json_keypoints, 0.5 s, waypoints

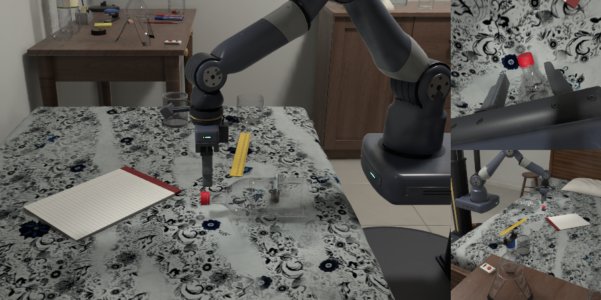R 576 213 104, 0 0 -100, 4 -100 0, 60. Camera 548 1234 591, -1 -92 -39, -100 1 0
{"arm": {"points": [576.3, 212.2, 224.0, 574.9, 252.3, 104.1, 577.7, 172.7, 103.9]}}

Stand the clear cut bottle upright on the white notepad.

{"arm": {"points": [577.4, 211.3, 156.6, 576.1, 248.5, 36.7, 578.7, 174.9, 36.5]}}
